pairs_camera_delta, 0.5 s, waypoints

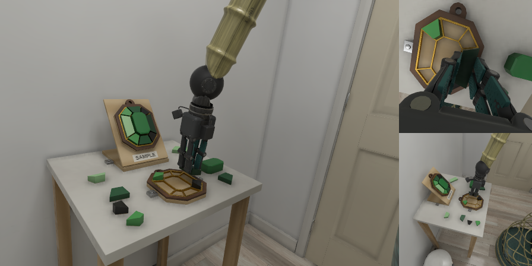R -27 84 664, -20 91 35, 72 -11 68, 25. Base. Camera 325, 11 -96 -26

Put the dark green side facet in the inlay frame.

position x=+2 y=+9 z=+1 rotation rx=+0.0 ry=+0.5 rz=+0.1 grip=-25 | base forward=+0 left=+0 turn_left=+0.0
